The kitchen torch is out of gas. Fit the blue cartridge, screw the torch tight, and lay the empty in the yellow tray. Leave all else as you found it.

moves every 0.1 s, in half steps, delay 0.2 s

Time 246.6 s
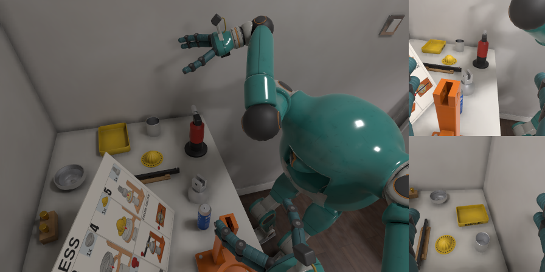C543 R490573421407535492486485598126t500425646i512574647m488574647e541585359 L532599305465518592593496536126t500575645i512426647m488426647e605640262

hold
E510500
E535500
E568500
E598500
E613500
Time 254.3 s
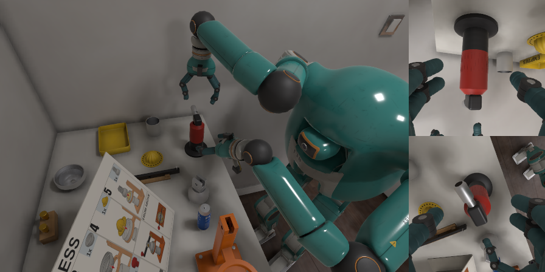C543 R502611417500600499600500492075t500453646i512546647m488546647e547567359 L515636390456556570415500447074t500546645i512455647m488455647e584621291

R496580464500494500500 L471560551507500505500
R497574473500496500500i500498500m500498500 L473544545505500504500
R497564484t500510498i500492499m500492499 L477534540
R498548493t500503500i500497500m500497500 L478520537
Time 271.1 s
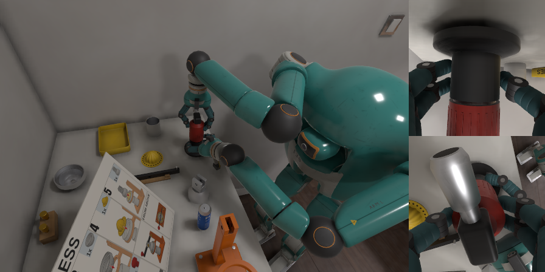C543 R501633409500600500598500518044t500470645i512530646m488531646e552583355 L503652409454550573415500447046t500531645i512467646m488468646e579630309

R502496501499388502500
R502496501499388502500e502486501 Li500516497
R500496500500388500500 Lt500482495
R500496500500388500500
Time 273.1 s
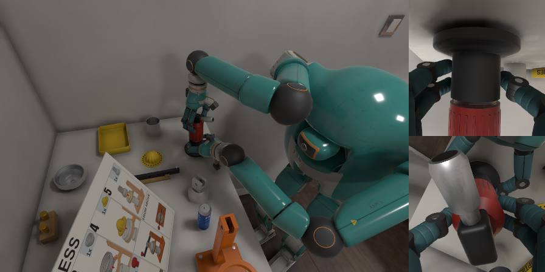C543 R501632409500600500457500410044t500470645i512530646m488531646e553569357 L503652409454550573415500447046t500531645i512467646m488469647e579630309

R500496500499388502500 Lt500497500i500502500m500502500
R500496500499400502500 Lt500501500i500499500m500499500
R501496498500442500500 Lt500502500i500498500m500498500
Lt500503500i500497500m500496500
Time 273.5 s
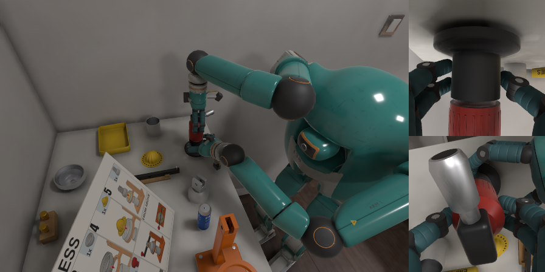C543 R500632409500600500533500406044t500470645i512530646m488531646e554565357 L503652409454550573415500447049t500533646i512466647m488468647e579630309

Lt500506500i500495500m500494500
Lt500508500i500493500m500492500
Li500495500
hold
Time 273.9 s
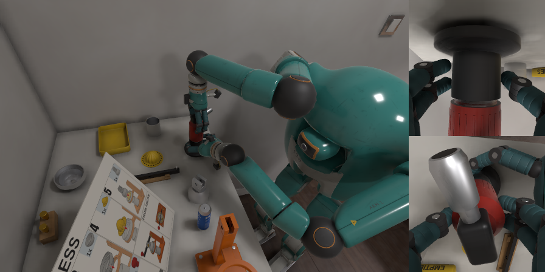C543 R501632409500600500541500409044t500470645i512530646m488531646e554565357 L503652409454550573415500447059t500538646i512462647m488462647e579630309

R500498500500516500500e499494502 Lm500499499
R500496500500558500500 Le499496497
R502496501500596500500
R500494500500610500500
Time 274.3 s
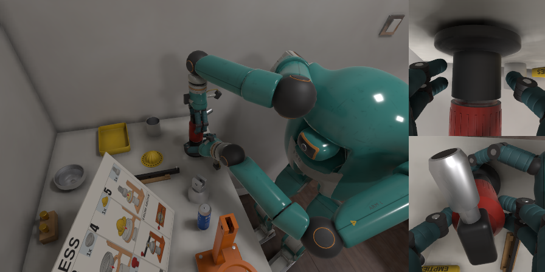C543 R500632409500600500524500403044t500470645i512530646m488531646e554565357 L503653409454550573415500447066t500542646i512459647m488459647e579630309

R500498500501610498500
R500496500501610498500e496512499
R502496501500610500500
R502496501502612501500
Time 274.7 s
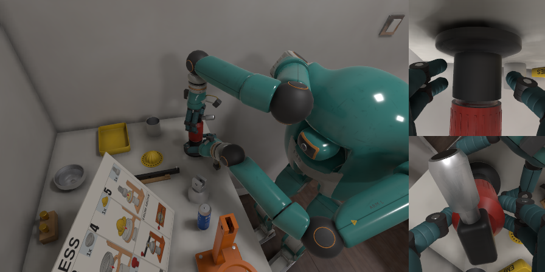C543 R500632409500600500446500416044t500470645i512530646m488531646e553569357 L503652409454550573415500447066t500542646i512459647m488459646e579630309

R500498500501612498500e499512496
R500496500500612500500
R500496500500610500500
R500496500500610500500e498508499
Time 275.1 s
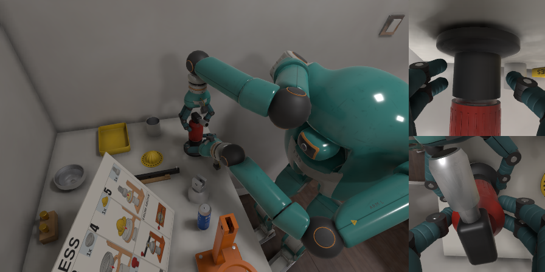C543 R501632409500600500402500482044t500470645i512530646m488531646e553572356 L503652409454550573415500447066t500542646i512459647m488459646e579630309

R500496500501610498500
R500496500500612500500
R500496500502612501500e503510497
R502496501500610500500
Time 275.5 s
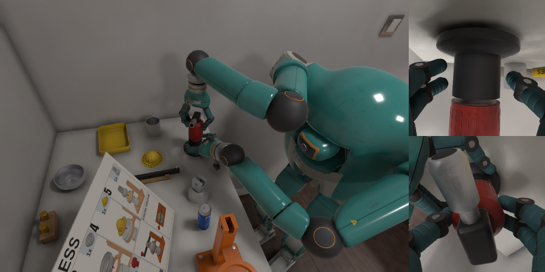C543 R500632409500600500420500560044t500470645i512530646m488531646e553576356 L503652409454550573415500447066t500542646i512459647m488459646e579630309

R502496501500610500500
R500498500501612498500e496510501
R501496498501612498500
R500496500500610500500
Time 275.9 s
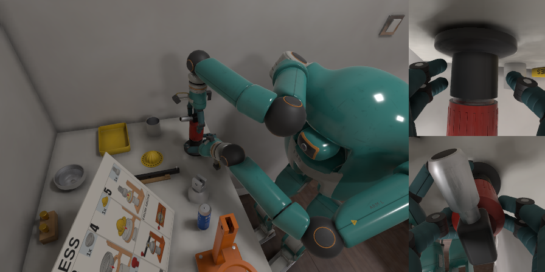C543 R501632409500600500488500599044t500470645i512530646m488531646e552578355 L503652409454550573415500447066t500542646i512459647m488459646e579630309

R500496500502610501500e500506500
R500496500500612500500
R502496501500612500500 Lt500493500i500507500m500507500
R502496501501610498500e501506498 Lt500498500i500501500m500501500
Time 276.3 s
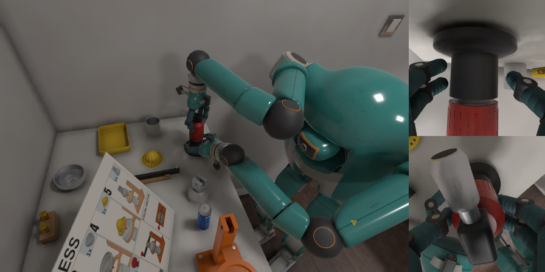C543 R500632409500600500565500576044t500470645i512530646m488531646e552580355 L503652409454550573415500447066t500542646i512459647m488459646e579630309

R500496500501610498500 Lt500488498i500509499m500509499
R501496498501612498500 Lt500495500i500505500m500505500
R500498500503612499500e500508500 Lt500495500
R500496500502610501500 Lt500497501i500499501m500504501
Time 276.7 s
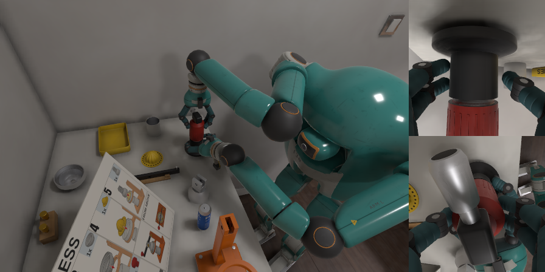C543 R501632409500600500600500505044t500470645i512530646m488531646e552583355 L503652409454550573415500447051t500533645i512465646m488465646e579630309

R500496500500594500500 Lt500498500i500502500m500501500
R502496501500552500500 Lt500485496i500511498m500511498
R500496500500500500500 Lt500475491i500521494m500519495
R500496500500444500500 Lt500473490i500522494m500521494
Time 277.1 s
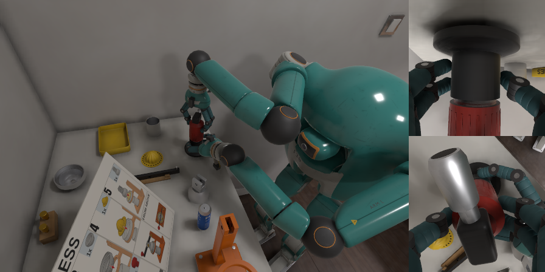C543 R501632409500600500584500446044t500470645i512530646m488531646e552584355 L503652409454550573415500447048t500532646i512466647m488467646e579630309

R500496500500406500500e500484500 Lt500475492m500521495
R500496500500392500500 Lt500477493i500520496m500519496
R500496500500388500500 Lt500478493i500519496m500518496
R500494500499388502500 Lt500479494i500518496m500517496
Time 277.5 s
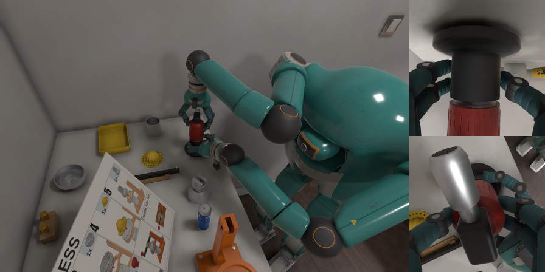C543 R500632409500600500600500500044t500470645i512530646m488531646e552583355 L503653409454550573415500447046t500531645i512467646m488468646e579630309

R502496501500388500500e504484501 Lt500480494i500517496
R502496501500388500500 Lt500481495m500516497
R502496501500388500500 Li500517497
R502498501500390500500 Li500516497
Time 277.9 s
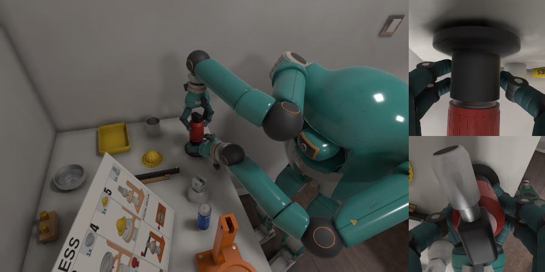C543 R500632409500600500568500573044t500470645i512530646m488531646e552580355 L503652409454550573415499447046t500531645i512467646m488468646e579629309

R500496500500390500500e502482501
R500496500500388500500
R501496503500388500500 Lt500482495m500515496
R501496503502388501500 Li500516497
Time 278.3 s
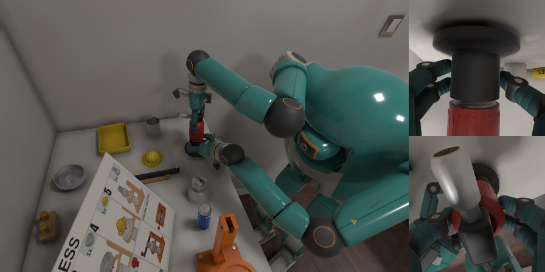C543 R501632408500600499494501600044t500470645i512530646m488531646e552577356 L503652409454550573415500447046t500531645i512467647m488468647e579630309

R499496502501388503500e504484501 Lt500483496
R500496500499388502500 Li500515497
R499496502499390502500 Lm500515497
R499496502501388503500e504484501
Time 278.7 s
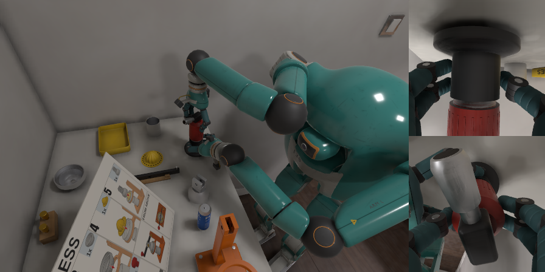C543 R501632409500600499423501564044t500470645i512530646m488531646e553575356 L503652409454550573415499447046t500531645i512467647m488468646e579630309

R500496500501388503500
R500494500501388503500
R500494500499388502500 Lt500483495i500513497m500513497
R498496499499390502500e503480503
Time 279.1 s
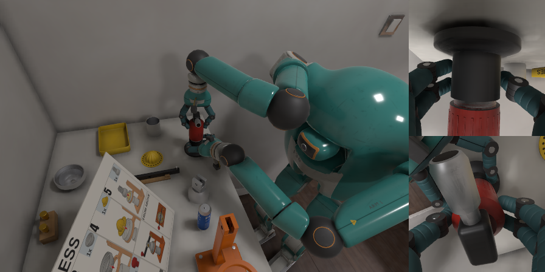C543 R501632409500600500401500487044t500470645i512530646m488531646e553572356 L503652409453550573415499447047t500531645i512467647m488468647e579630309

R498496499499390502500
R500496500499388502500
R500496500500388500500
R500496500500388500500e502478505
